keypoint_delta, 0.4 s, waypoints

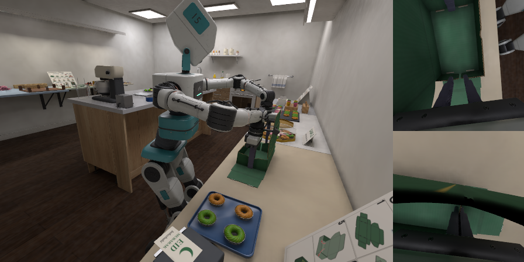R 288 455 777, 0 100 0, -50 0 -86, 3. L 408 397 972, 5 100 -3, -86 6 50, 31. Base. Camera 1290, 1 34 94, 100 -4 0

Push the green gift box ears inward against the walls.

R500504499498501495503501503 L514470526507499489491502520 B500500500
